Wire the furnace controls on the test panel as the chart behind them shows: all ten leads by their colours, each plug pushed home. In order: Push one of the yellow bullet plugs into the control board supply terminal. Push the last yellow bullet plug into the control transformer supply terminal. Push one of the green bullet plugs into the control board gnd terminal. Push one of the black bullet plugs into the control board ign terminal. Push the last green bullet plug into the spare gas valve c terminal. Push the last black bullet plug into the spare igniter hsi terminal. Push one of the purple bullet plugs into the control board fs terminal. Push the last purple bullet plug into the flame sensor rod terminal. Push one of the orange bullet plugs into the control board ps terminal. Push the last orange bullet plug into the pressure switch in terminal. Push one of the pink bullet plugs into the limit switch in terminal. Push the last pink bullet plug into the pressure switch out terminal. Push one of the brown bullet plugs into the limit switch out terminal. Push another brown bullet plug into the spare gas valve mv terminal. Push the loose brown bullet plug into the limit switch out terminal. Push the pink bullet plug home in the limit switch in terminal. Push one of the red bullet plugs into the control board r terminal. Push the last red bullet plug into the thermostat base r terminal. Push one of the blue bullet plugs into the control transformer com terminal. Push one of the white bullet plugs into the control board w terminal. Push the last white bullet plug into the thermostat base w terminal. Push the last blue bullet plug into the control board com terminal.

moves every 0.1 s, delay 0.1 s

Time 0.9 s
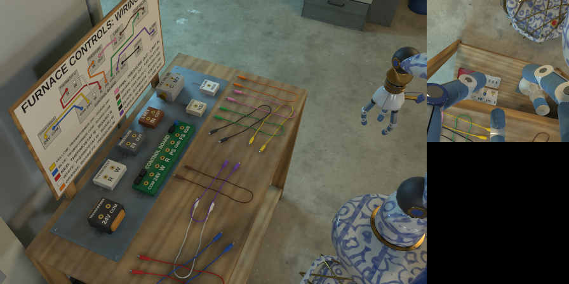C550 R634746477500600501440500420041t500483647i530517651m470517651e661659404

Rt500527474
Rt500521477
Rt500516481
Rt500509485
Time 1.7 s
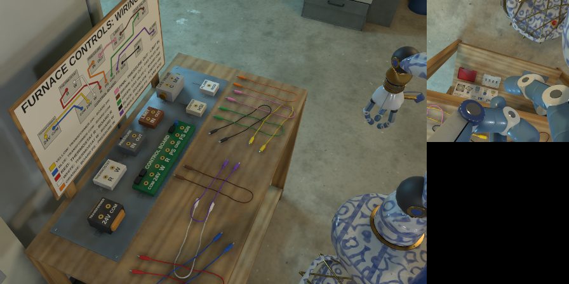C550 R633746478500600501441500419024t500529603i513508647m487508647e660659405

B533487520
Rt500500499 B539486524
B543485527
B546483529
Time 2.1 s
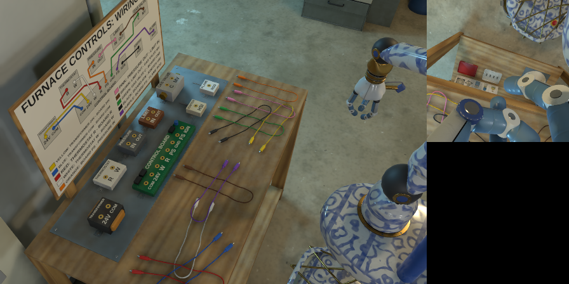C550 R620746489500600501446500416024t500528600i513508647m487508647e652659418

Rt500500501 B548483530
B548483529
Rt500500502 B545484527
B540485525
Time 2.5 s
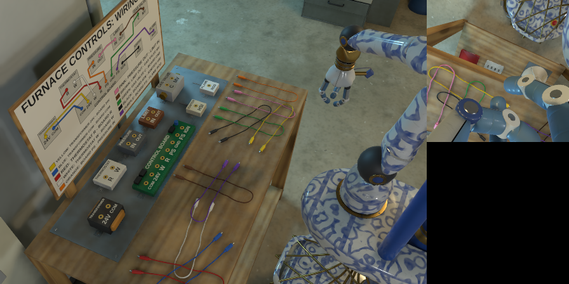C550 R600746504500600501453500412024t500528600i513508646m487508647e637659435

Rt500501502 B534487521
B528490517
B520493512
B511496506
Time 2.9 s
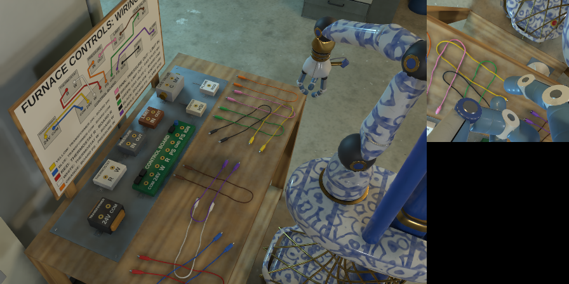C550 R584746513500600501459500409024t500529603i513508646m487508647e626659447

hold
hold
hold
hold
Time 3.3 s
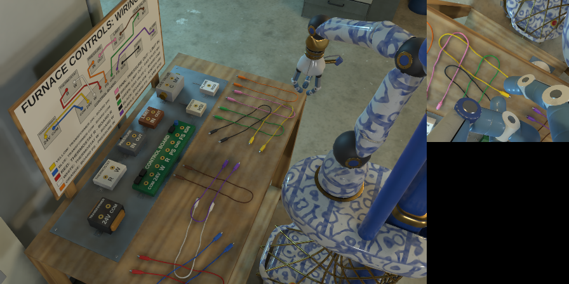C550 R581746515500600501460500408024t500529603i513508646m487508647e624659449

hold
hold
R492504501499504500500
R484508502498510500500
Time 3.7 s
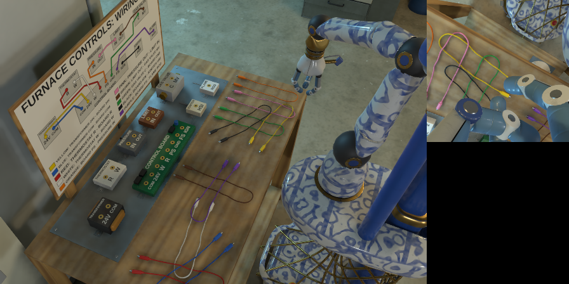C550 R581746515499600500459500409025t500529603i513508646m487508646e624659449

R481512502498519501500
R482514502498527501500
R483515502499535500500
R481517502501541499500
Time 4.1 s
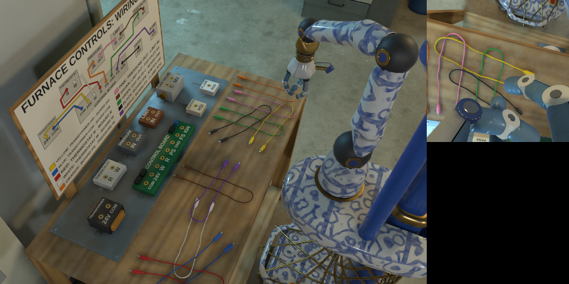C550 R573752515499600497432497426024t500529603i513508646m487508646e612658451

R481518501502544498500
R482518501502545499500
R482518502501545500500
R483519502501545500500
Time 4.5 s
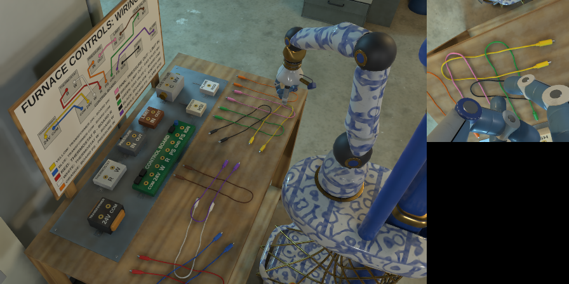C550 R565760516500600500401500483024t500529603i513508646m487508646e599658453

R483519502501545500500
R483519501501545500500e467507501
R483519502500545500500
R483519502500545501500
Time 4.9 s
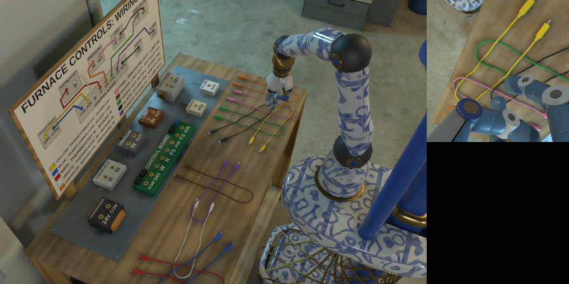C550 R557768517501600500412501548024t500529603i513508646m487508646e586660454

R484520502499544501500
R485520501497544501500
R486520502493543502500
R487519503488540503500e468521519
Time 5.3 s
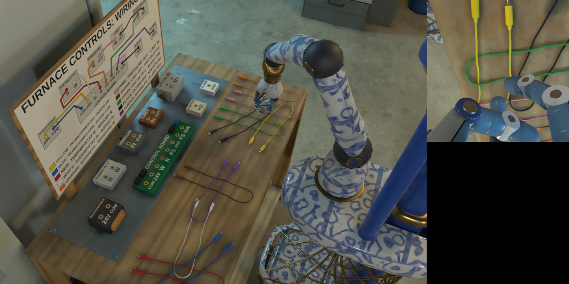C550 R550777517499600496461503592024t500529603i513508646m487508646e570666456

R490517503482535503500
R491515503477530504500
R493513504473524505500
R495512504471520505500
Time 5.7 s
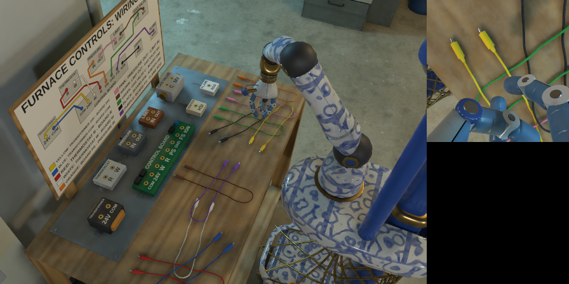C550 R545784518488595471509530595024t500529603i513508646m487508646e558676467

R496511503471515505500
R496511502473511505500
R496512501477509504500
R496512501481507503500
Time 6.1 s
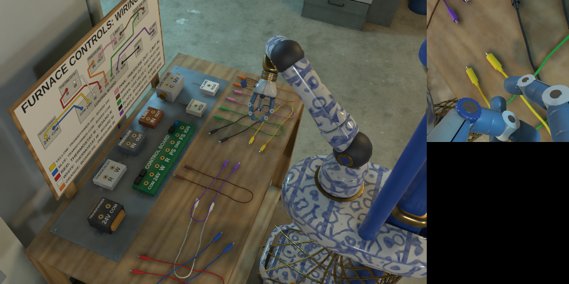C550 R543789518475576440524565572024t500529603i513508646m487508646e555691489

R496513501487504503500e499527522
R496513501493502502500
R497508500
hold
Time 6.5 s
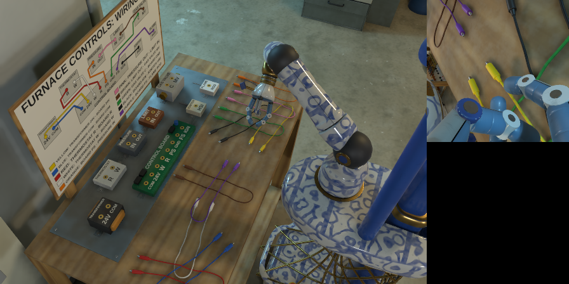C550 R541794518470564430526577559024t500529603i513508646m487508646e555702499

hold
hold
R500503492500501500500
R500507484500502500500
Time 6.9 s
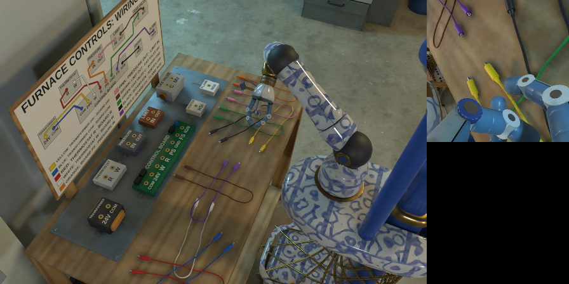C550 R541794518469564430526577559024t500529603i513508646m487508646e555703499

R499512480500503500500
R500515481500504500500
R500515487
R500512493
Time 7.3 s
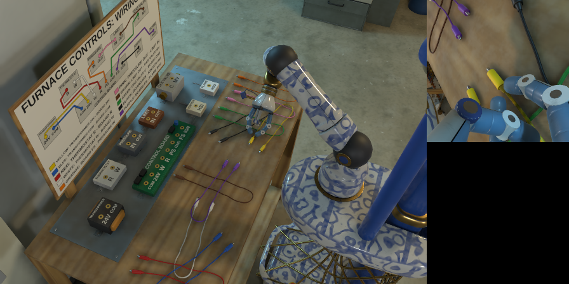C550 R541800510466564431529577557024t500529603i513508646m487508646e553702497

R500507498
hold
Ri501503502m499502502
Ri501504502m498504502
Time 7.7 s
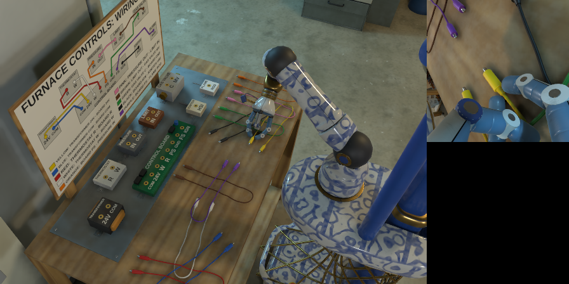C550 R541802509466564431529577557022t500529603i513506646m487506646e553703497

Ri493500501m506499501
Ri480492488m519491488
R499501499
Rt500499499i485494490m516493489
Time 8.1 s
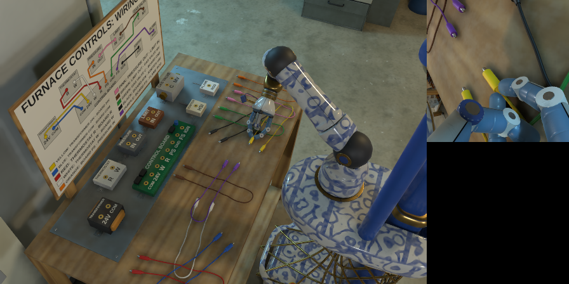C550 R541802509466564431529577557015t500529603i508503645m492503645e553703497

Ri487500493m514499492
Ri488502494
hold
hold
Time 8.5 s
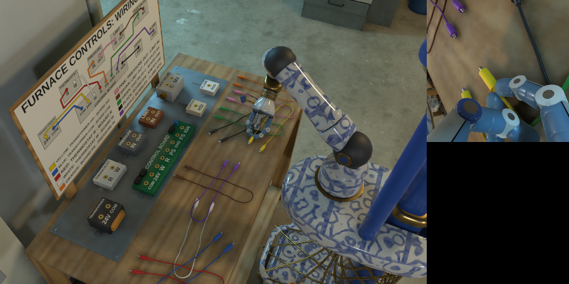C550 R540802509466564431529577557014t500528602i508501644m492501644e552703497

hold
hold
R500492500
R500484498
R499475494
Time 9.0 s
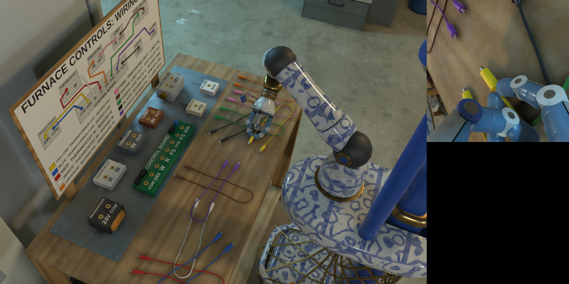C550 R540801509466564431529577557014t500528602i508502644m492502644e553702497

R497470489
R496470484e502476479
R496475483
R497486488
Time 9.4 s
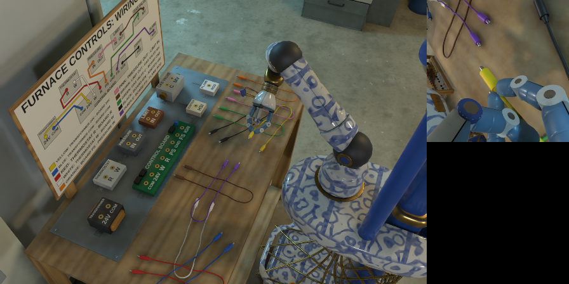C550 R539790505466564432529576558014t500528602i508502644m492502644e554692490

hold
hold
hold
Ri490497495m511496493
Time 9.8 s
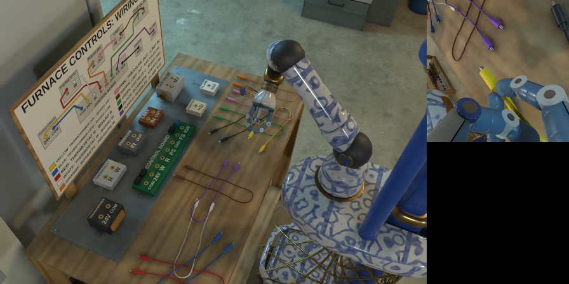C550 R539786502466564431529577557014t500528602i508502644m492502644e555689487

Rt500500499i483493488m516494488
hold
Ri483496489m516496489
Ri484498491m516498491
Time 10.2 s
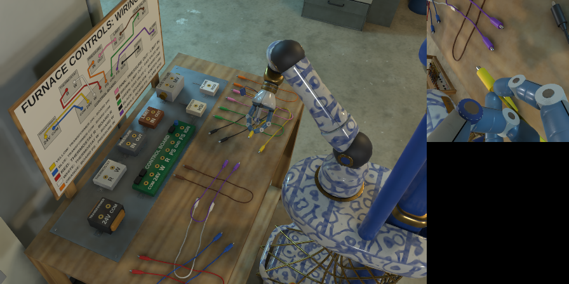C550 R539786502466564431529577557014t500528601i508498642m492498642e555689487

Ri484499491m516499491
Rt500500501
hold
hold
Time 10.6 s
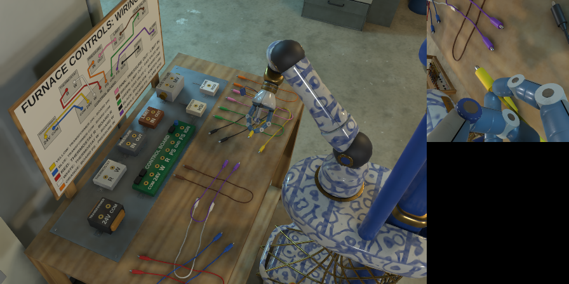C550 R539786502466564431529577557014t500528601i508498642m492498642e555689487

hold
R496487493
R492474484
R487467471501501500500
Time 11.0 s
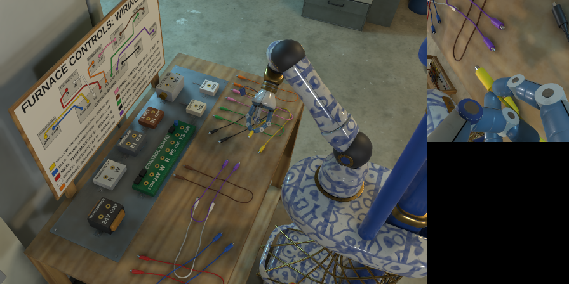C550 R538784501466564431529577557014t500528602i508498642m492498642e555688485

R482466462501501499500
R478470453501501499500
R475477448501501499500
R474485445501501499500e520478460
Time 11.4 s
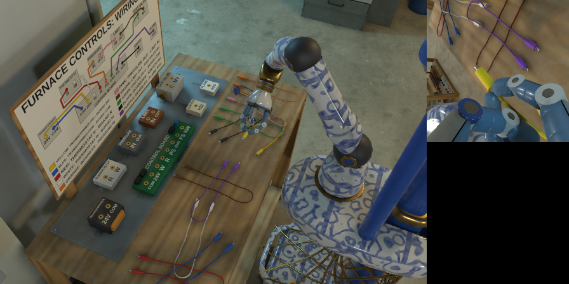C550 R531771485465566433530575559014t500528602i508498642m492498642e562673469

R473491444501501499500
R474496443501501499500
R475498442502501500500
R477499441502501500500
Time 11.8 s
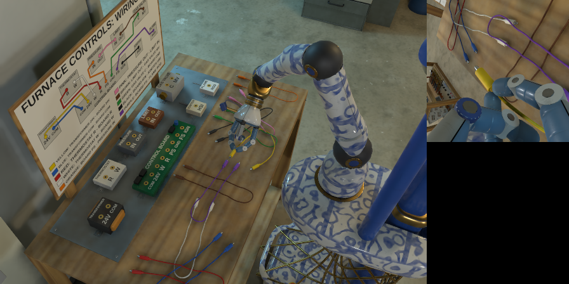C550 R519766461466568435533573560014t500528602i508498642m492498642e571665454

R478500440501501499500
R480500441501502499500
R481499441502502499500
R482499440502502500500
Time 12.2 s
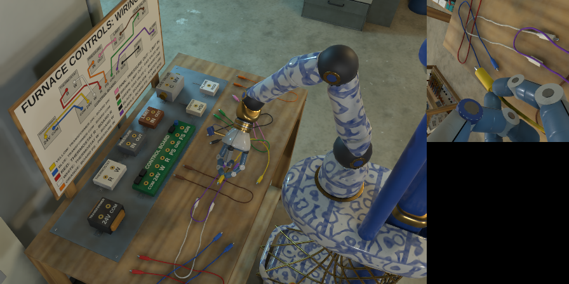C550 R510767435466570437535571561014t500528602i508498642m492498642e577662445

R481500439502502500500
R482500439502501500500
R483499439502501500500e497503479
R483499439502502500500e494504477
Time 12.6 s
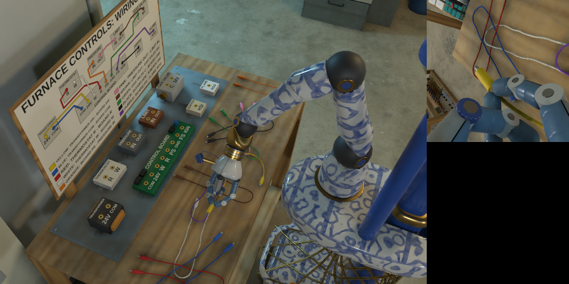C550 R502766409466573440537569563014t500528602i508498642m492498642e579662439

R483500440501502500500e492506477
R485500445501501500500
R488500452
R490499462
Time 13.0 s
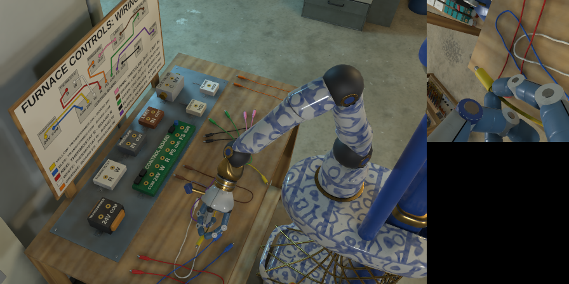C550 R496766384466574443539567564014t500528602i508498642m492498642e576664429

R492499471
R495500484
R498500495
R499499500500501500500
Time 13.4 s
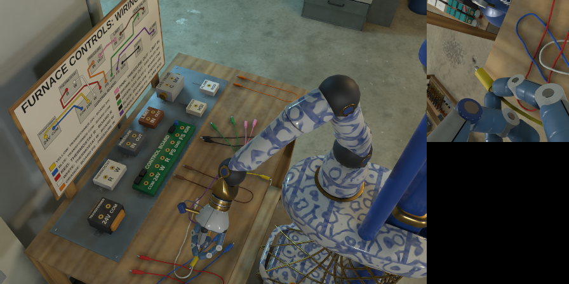C550 R493766371466574443539567564014t500528602i508498642m492498642e574666424

hold
hold
hold
hold
